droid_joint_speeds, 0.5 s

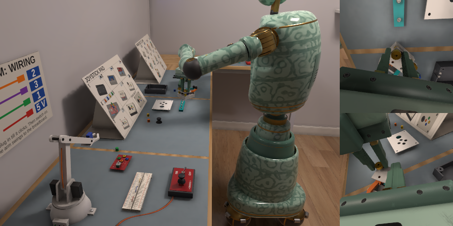R joints 70 6 -79 60 -67 51 -92, 523 154 870, -11 91 -39, 99 12 0, 0. L joints 75 41 -75 107 -147 115 122, 472 184 859, 1 1 -100, 99 12 1, 25. Torso joints 281. Base. Camera -160 1438 1372, 46 -78 -43, -86 -50 -1

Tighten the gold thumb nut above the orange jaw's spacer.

[-0.02, -0.02, 0.00, -0.03, 0.00, 0.01, -0.03, 1.00, 0.00, 0.00, 0.00, 0.00, 0.00, 0.00, 0.00, 1.00, 0.000, 0.000, 0.000, 0.000]
